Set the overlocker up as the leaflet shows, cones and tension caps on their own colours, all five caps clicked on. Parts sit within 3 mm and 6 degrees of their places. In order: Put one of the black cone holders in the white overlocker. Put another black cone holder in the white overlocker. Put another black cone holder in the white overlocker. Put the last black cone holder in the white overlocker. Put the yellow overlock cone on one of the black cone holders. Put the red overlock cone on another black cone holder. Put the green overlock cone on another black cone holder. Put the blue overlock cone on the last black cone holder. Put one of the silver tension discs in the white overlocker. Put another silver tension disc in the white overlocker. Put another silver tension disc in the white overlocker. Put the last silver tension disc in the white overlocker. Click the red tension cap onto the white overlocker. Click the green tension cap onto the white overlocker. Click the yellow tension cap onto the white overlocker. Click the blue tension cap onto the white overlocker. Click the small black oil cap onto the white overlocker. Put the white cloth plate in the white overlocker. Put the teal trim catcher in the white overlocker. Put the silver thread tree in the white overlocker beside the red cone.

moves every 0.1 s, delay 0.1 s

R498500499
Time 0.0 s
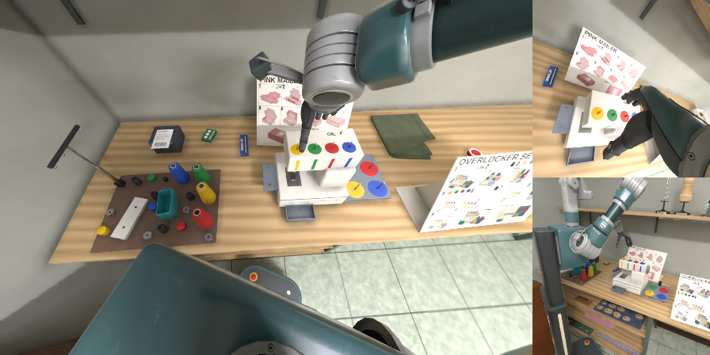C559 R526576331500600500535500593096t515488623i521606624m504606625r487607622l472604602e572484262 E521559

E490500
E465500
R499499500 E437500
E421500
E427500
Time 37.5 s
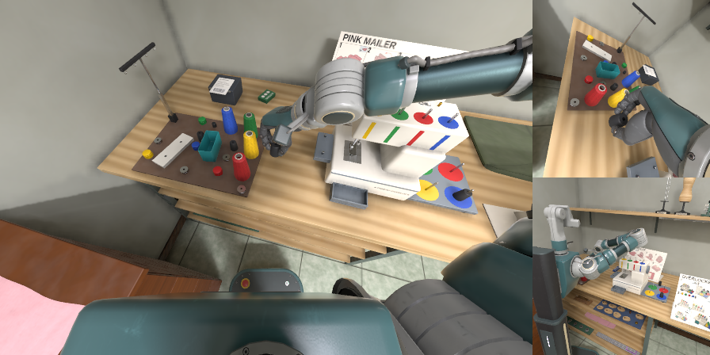C559 R509589328499600500431500573020t515528624i524563625m506563625r490542556l478541551e601515285 E500559

R553486489500505499500e542534447
R553485489500504499500e535534445
R552485488499504499500
R551484488499504499500
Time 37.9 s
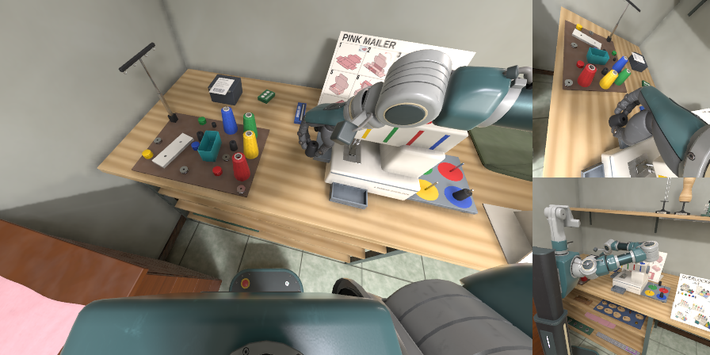C559 R531583324500600500437499578020t515528624i524563625m506563625r490542556l478541551e618528263 E500559

R552484488500503499500
R552484489500503499500
R553484489500503499500
R553484489499504499500
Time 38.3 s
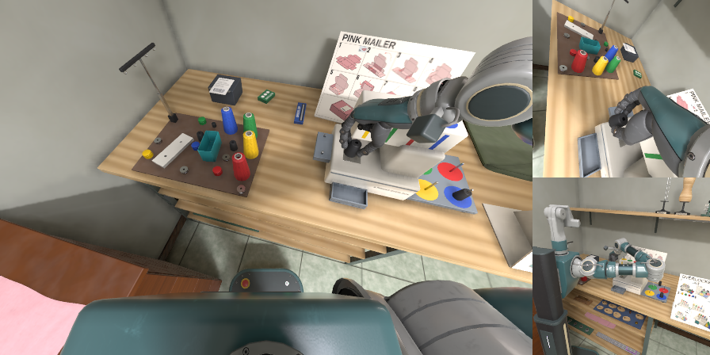C559 R553577319499600500441500581020t515528624i524563625m506563625r490542556l478541551e626546244 E500559

R554486488499504499500e498537474
R554487489500505499500e496535480
R555489489500505499500
R555491490499506499500
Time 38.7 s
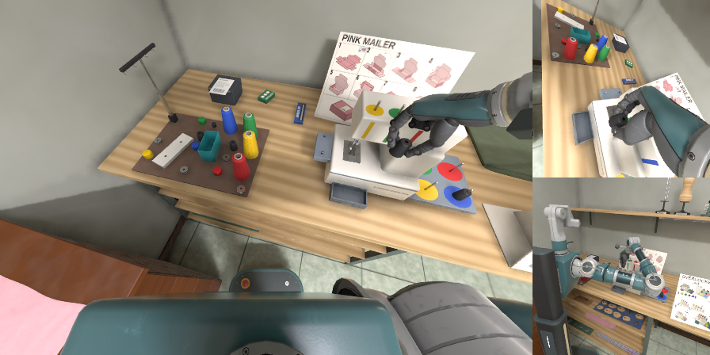C559 R573572315499600500446500584020t515528624i524563625m506563625r490542556l478541551e625562233 E500559

R555494490499507499500
R556497491500508499500e495516489
R556500492500509499500e495516492
R556504493500510499500e496512493
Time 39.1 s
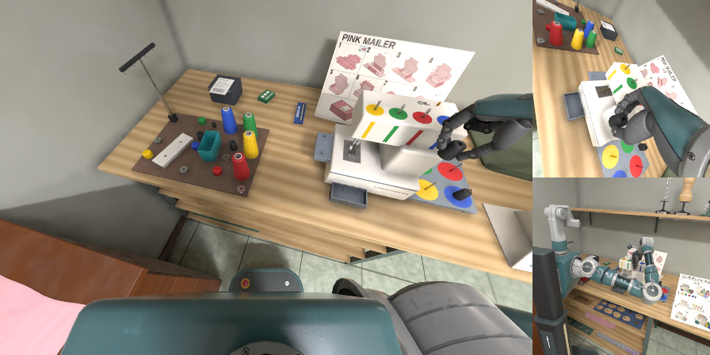C559 R596569311500600500454500589020t515528624i524563625m506563625r490542556l478541551e623570227 E500559

R554511496500511499500e496510492
R551518498500512499500e496509491
R542530504500514499500e495510490
R532540509500515499500e494512490
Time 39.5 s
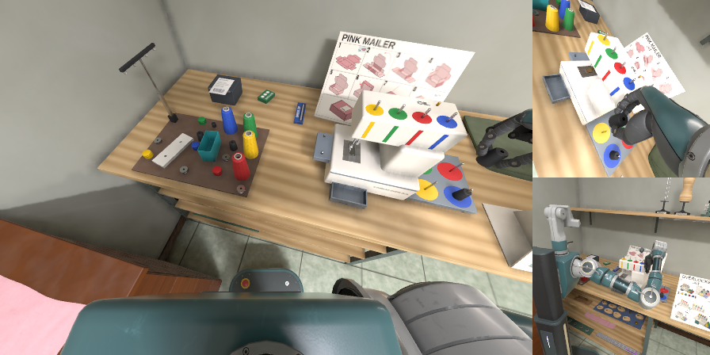C559 R619573309499600500468500595020t515528624i524563625m506563625r490542556l478541551e621575223 E500559

R519545513500514499500e494512490
R508546514500512499500e495509491
R501542514500510499500e495509493
R497537512501508500500e496507495
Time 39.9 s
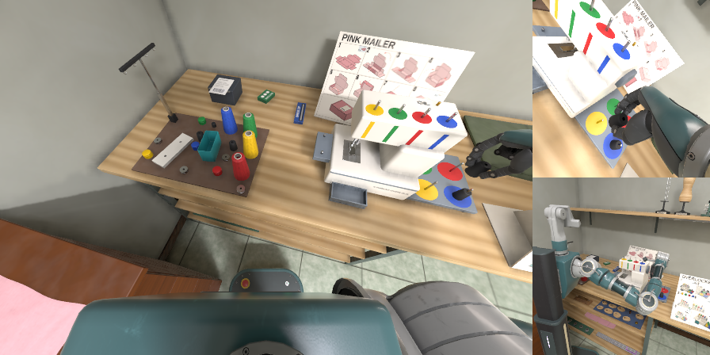C559 R631592314500600499489501599020t515528624i524563625m506563625r490542556l478541551e619579219 E500559

R496530510501506500500e497506497
R497525507500504500500e498505498
R498518505500503499500
R498514502
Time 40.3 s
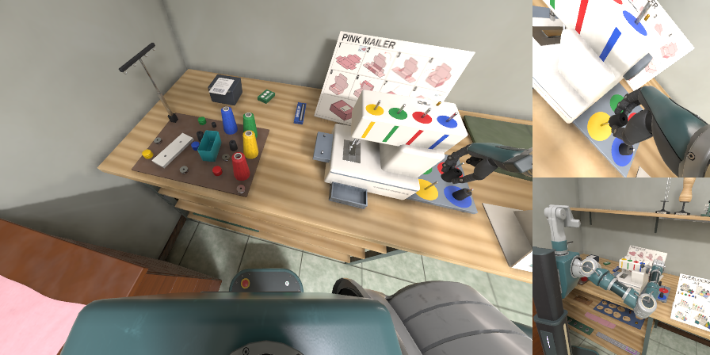C559 R630605318500600499498501600020t515528624i524563625m506563625r490542556l478541551e618582218 E500559

R498507500
R499502499t500512497r500501500
R499499499501500500500
hold
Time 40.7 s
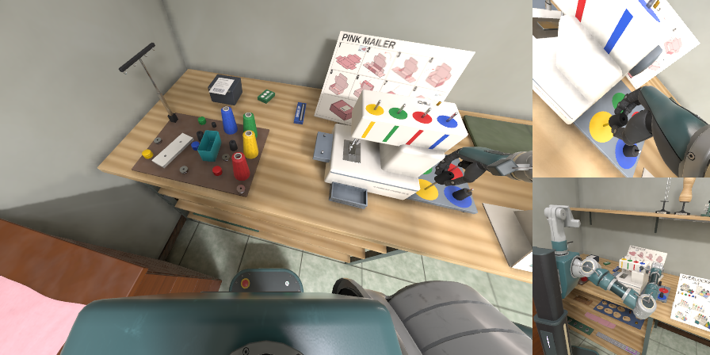C559 R630610319500600499500501600020t515528624i524563625m506563625r490542556l478541551e617582217 E500559

hold
R499499500
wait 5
R499499500
hold
R498499500
hold
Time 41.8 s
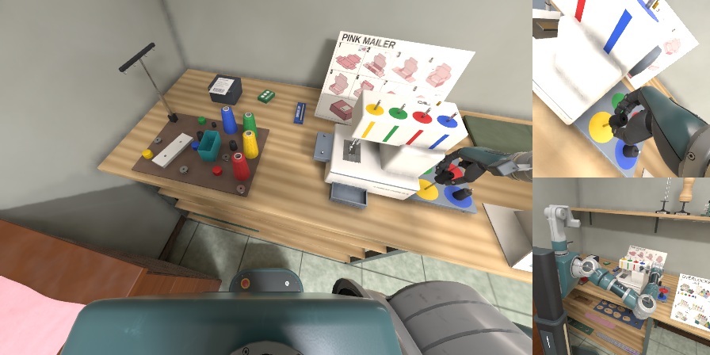C559 R630610319500600500500500600020t515528624i524563625m506563625r490543556l478541551e617582217 E500559

hold
R499501499
R500504499
R500506500
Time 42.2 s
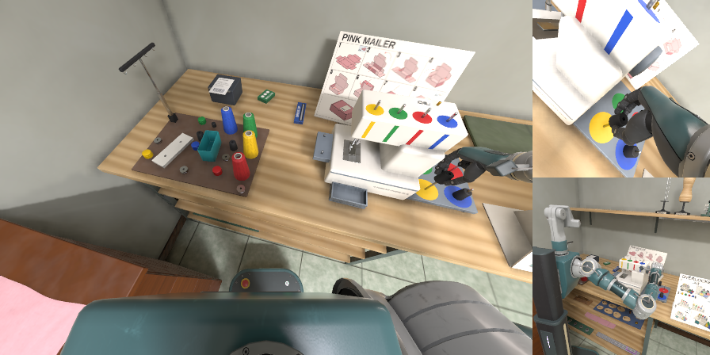C559 R630610319500600500500500600020t515528624i524563625m506563625r490543556l478541551e617582217 E500559

R499507500
R499507499
R499508499
Re498504501
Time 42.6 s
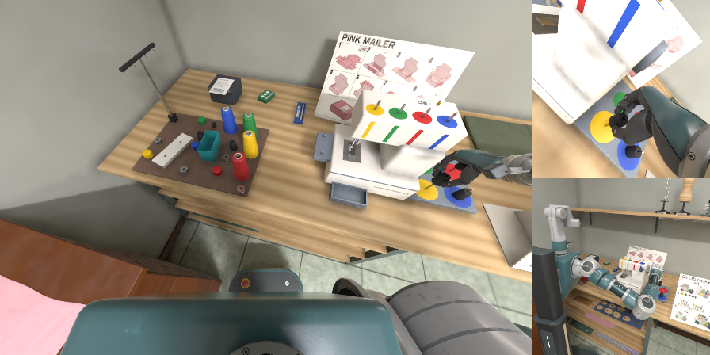C559 R630613319500600500500500600020t515528624i524563625m506563625r490543556l478541551e617583217 E500559

R499502500t500509497i499496499m501495498
hold
hold
R499505499t501509498m500496498
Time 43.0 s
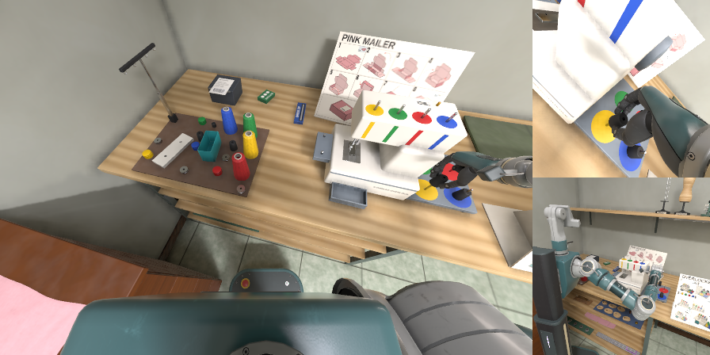C559 R630615319500600500500500600021t514527624i524563625m507563625r490543556l478541551e616584216 E500559

R499512499
R499517499
R499517500e498505499
R499516500e497506500
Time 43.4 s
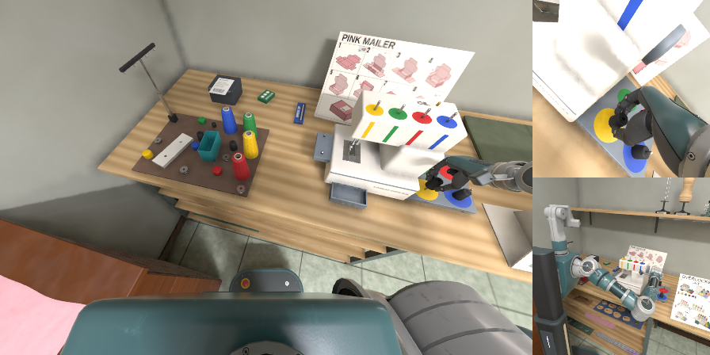C559 R630620319500600500500500600021t515527624i524563625m507564625r490543556l478541551e616584216 E500559

R499513500e498505500
R499508499e499502500
R499505499e499502500
hold
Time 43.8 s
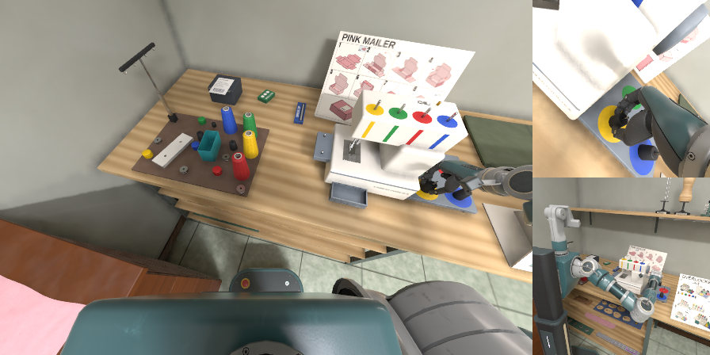C559 R630624319500600500500500600021t515527624i524563625m507563625r490543556l478541551e615586215 E500559

R499501500
Rt502511497m499495498
Rt502512497i499495499m499494498
Rt502510498i499496499m500496499
R499502500t500503500i500499500m500499500
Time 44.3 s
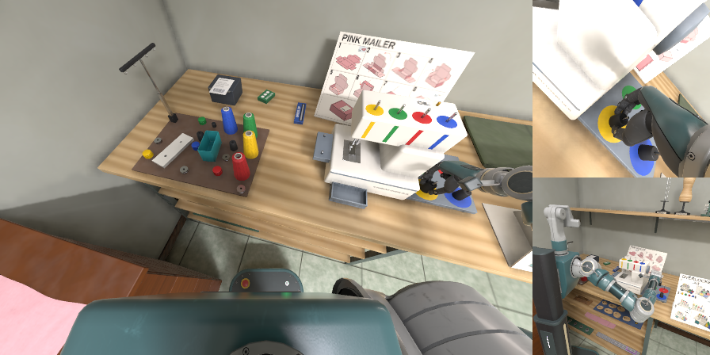C559 R630625319500600500500500600021t515527624i524562625m506563625r490543556l478541551e615586215 E500559

R499503500t500499500i500501500m501501500
R499502499t500499500m500502500
R499498499t500498500i500502500m500502500
R499487498t500498500i500503500m500503500
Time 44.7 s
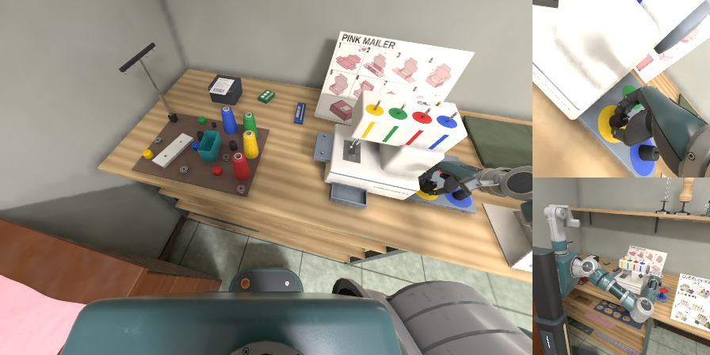C559 R630625319500600500500500600024t515525624i524564625m507564625r490543556l478541551e615586215 E500559

R500474497t500494500i500508500m500507500r500499501l500499501
R505461494t500491500i500512500m500511500r500500503l501497503e504493503
R509453491t500493500r500499504l500498505e504493504
R509447489r500497504e505491506
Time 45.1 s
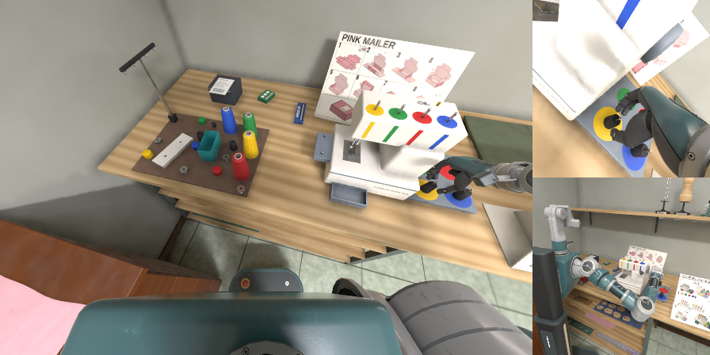C559 R631616318500600500500500600037t515520624i524572625m507572625r490542557l478540552e616584215 E500559

R507445488m500502500r500498506l500500503e507488507
R504444488l500501503e508487509
R498444490499499500500e508486510
R488445493r500500502l501500502e508485512
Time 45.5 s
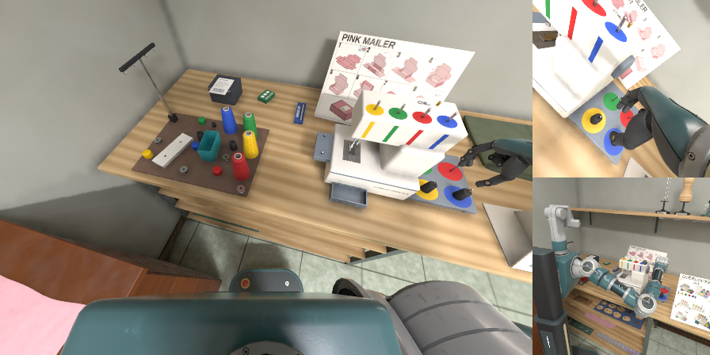C559 R634597314500600500500500600046t515516624i524577625m507577625r490540563l478539556e618580218 E500559

R478448496e508483513
R468455499e508482513
R459462503l500500501e507483514
R453470506
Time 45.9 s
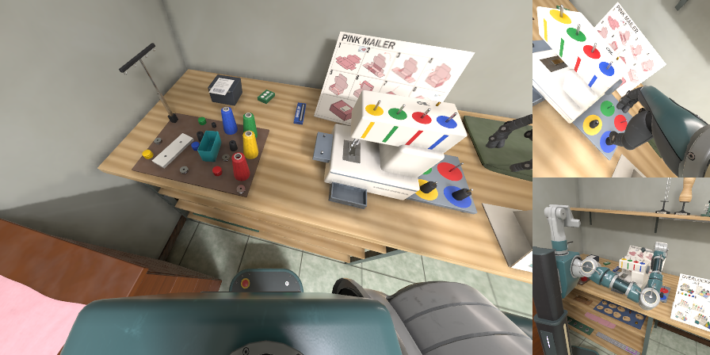C559 R627572311500600500499500600046t515516624i524577625m507577625r490540566l479539559e622573223 E500559

R449475509
R446482511
R445487512
R445493513500499500500
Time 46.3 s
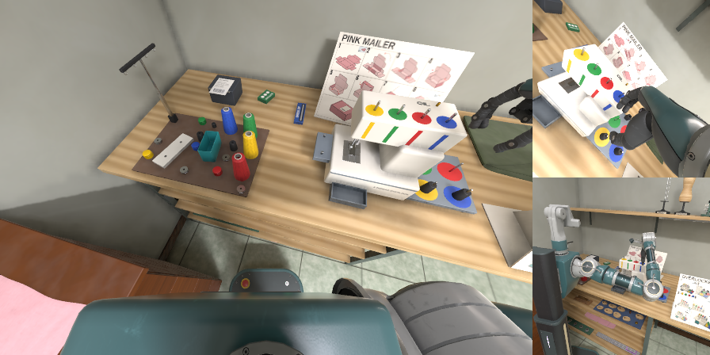C559 R609563314500600499499501600046t515516624i524577625m507577625r490540566l478539559e624564229 E500559

R445496514
R444500515501498501500
R444503516501498501500
R445506516500498501500
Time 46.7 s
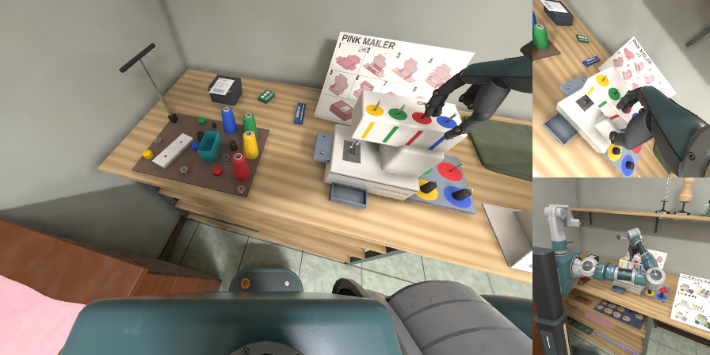C559 R584560321501600499497501600046t515516624i524577625m507577625r490540566l478539559e626551238 E500559

R446507516500498500500e494466531
R446509517500498500500e491463532
R447510518501498500500e487464535
R447513518501497501500e483468538
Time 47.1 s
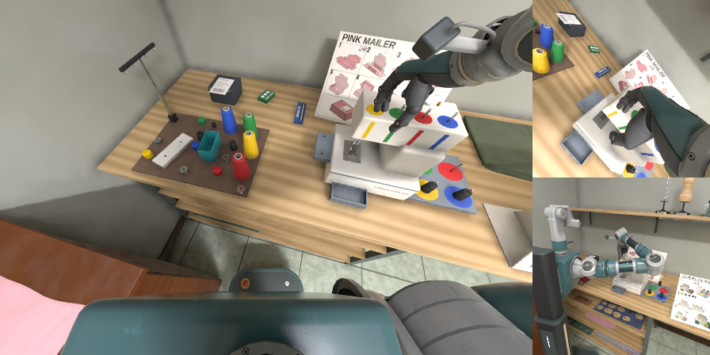C559 R561563328501600499495501600046t515516624i524577625m507577625r490540566l478539559e623535252 E500559

R447514518e478469541
R448515518500498501500e474472543
R448516518500498500500e470476544
R449517518e467481544
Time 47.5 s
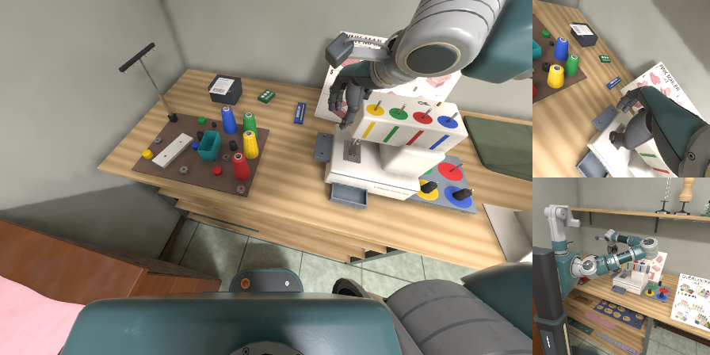C559 R540569336500600499492501600046t515516624i524577625m507577625r490540566l478539559e614521270 E500559

R449517519501499501500e463486544
R449517520501499501500e461491543
R450519520e458495541
R451521521500498500500e457500538
